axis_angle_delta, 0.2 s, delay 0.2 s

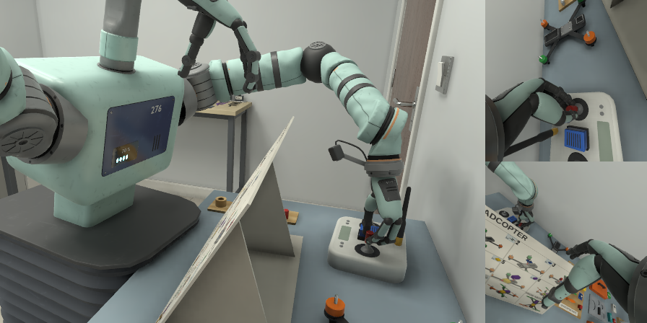R 358 -113 357, -8 0 -100, 100 0 -8, 81, tips 13 -10 103, 18 89 104, 3 90 105. L 565 108 71, -23 25 -94, -66 66 34, 8, tips 14 -28 105, 21 -48 105, 5 -49 105. Base. Camera 592 -529 402, -40 86 -32, 90 43 4

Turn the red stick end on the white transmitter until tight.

right position: 0.0 0.0 0.0
left position: -0.1 0.1 -0.1; rotation: 0.00 0.00 -1.00 50.0; gripper: 0.0; thumb: -0.1 -1.4 -0.5; index: -0.2 0.8 -0.3; middle: 0.0 0.5 -0.2
base: 0.0 0.0 0.0
